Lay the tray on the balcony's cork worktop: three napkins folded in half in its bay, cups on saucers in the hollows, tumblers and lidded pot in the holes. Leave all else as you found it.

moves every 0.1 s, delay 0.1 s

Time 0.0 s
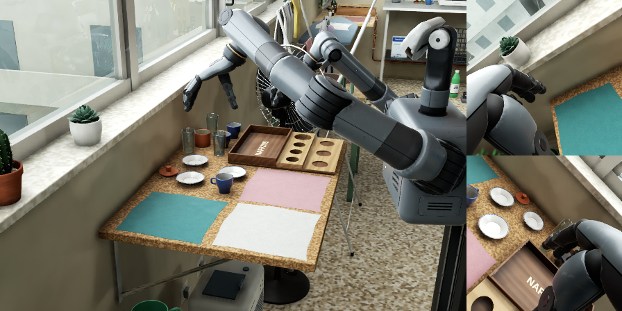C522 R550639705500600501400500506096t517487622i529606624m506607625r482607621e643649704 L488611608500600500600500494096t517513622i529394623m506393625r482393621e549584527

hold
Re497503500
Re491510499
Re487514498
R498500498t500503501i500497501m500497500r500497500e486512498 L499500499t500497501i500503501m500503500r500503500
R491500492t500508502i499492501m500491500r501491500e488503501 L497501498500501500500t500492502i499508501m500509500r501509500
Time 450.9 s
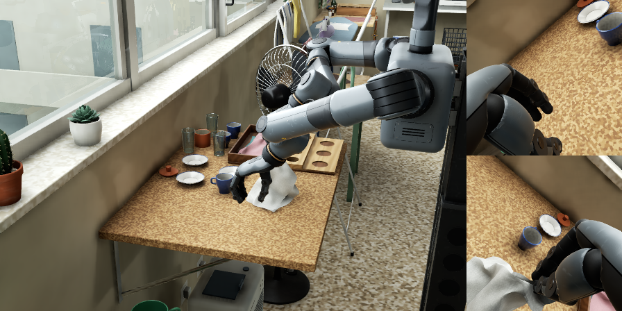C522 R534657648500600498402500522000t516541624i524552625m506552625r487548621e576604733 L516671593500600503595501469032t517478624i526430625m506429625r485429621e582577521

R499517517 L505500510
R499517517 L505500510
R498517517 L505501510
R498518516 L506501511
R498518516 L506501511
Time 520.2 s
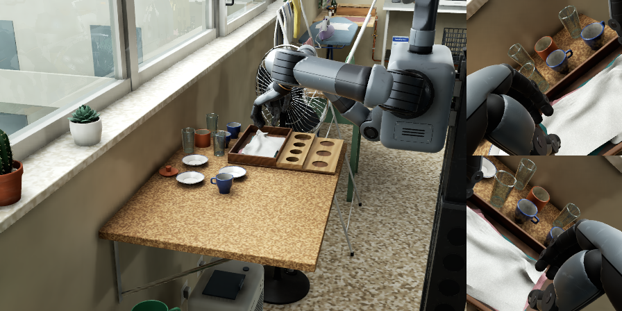C522 R543661753506600495403507521024t517526623i525567624m506567624r486567621e626666722 L531661714508600501594493467024t517474623i525433624m506433624r486434621e540589619

R483510507501500502500
R479514508501500502500
R479517508501500502500
R481518508502500502500
R482520507502500503500
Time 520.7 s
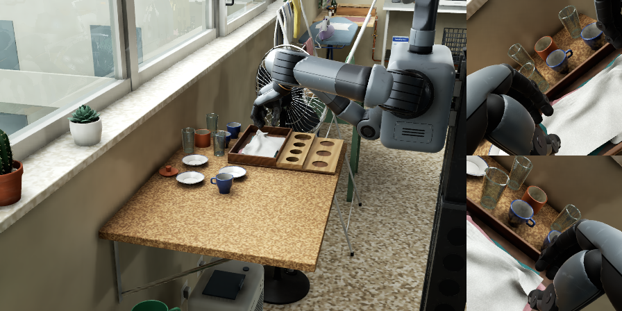C522 R533668757504600496402504521024t517526623i525567624m506567624r486567621e623665723 L531661714508600501594493467024t517474623i525433624m506433624r486434621e540589619

R483521507501500503500
R486521505
R490519503501500502500
R495515501
R499511500
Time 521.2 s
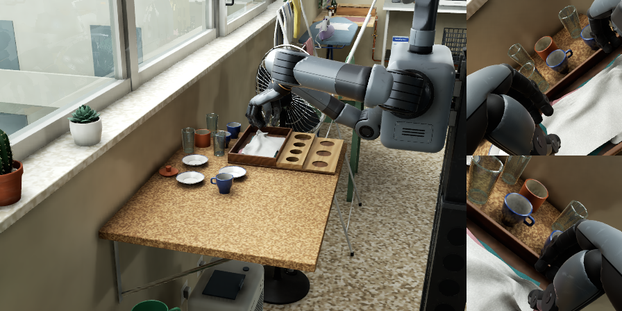C522 R525677760500600497402501521024t517526623i525567624m506567624r486567621e622665722 L531661714508600501594493467024t517474623i525433624m506433624r486434621e540589619

R500505500
hold
R500500500
hold
R500500500
R500501500
R500503500
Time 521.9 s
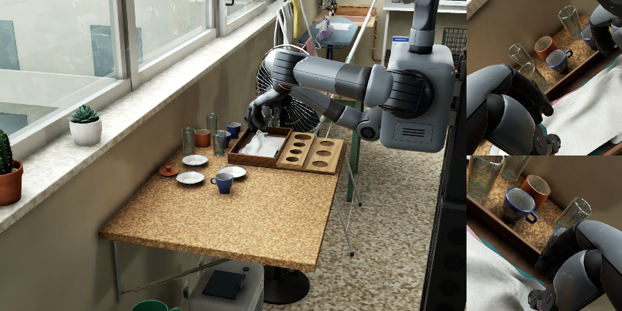C522 R525681760500600498402500521024t517526623i525567624m506567624r486567621e622665721 L531661714508600501594493467024t517474623i525433624m506433624r486434621e540589619

R500504500
R500504500
R500504500
R500504500
R500504500
